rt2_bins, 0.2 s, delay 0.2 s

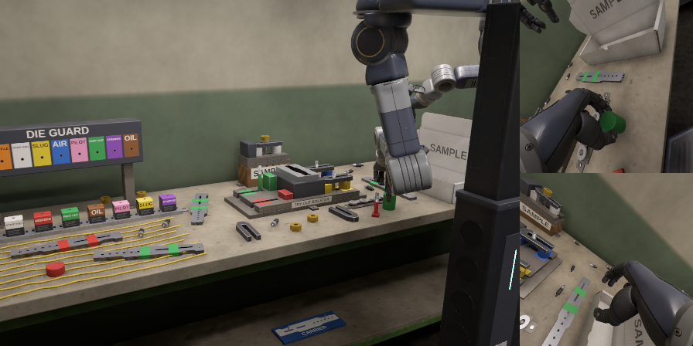R 433 -220 219, 15 1 -99, 99 0 15, 52, tips 15 13 124, 24 80 126, 6 80 126, -10 40 66, -21 39 60. L 307 -71 46, 0 0 -100, -71 70 1, 33, tips 15 -22 124, 24 -71 126, 6 -70 125, -10 -40 65, -21 -39 58. Base. Camera -776 953 518, 85 -44 -27, -46 -89 1

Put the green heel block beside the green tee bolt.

0 128 128 128 128 128 128 116 128 128 128 128 128 128 128 128 128 128 128 128 128 128 128 128 128 141 128 128 128 208 128 126 127 128 129 128 128 129 128 128 128 127 128 129 127 128 128 128
